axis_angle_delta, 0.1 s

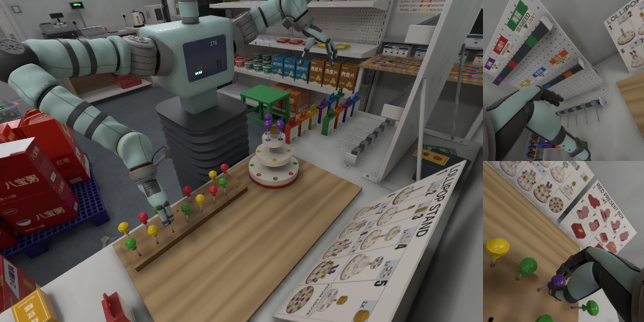R 390 -417 104, 0 0 -100, 97 -24 0, 20, tips 13 21 105, 18 54 106, 4 54 106. L 421 200 357, 0 0 -100, -87 -50 0, 81, tips 13 10 103, 18 -89 104, 3 -90 105. Base. Camera 838 -524 577, -60 52 -61, 69 72 -7

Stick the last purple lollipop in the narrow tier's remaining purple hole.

right position: 0.5 0.6 2.2; gripper: 0.5; thumb: 0.0 0.9 -0.2; index: 0.0 -0.4 -0.1; middle: 0.0 -0.5 -0.1
left position: -0.1 0.0 0.0; rotation: -0.88 -0.47 -0.06 0.1
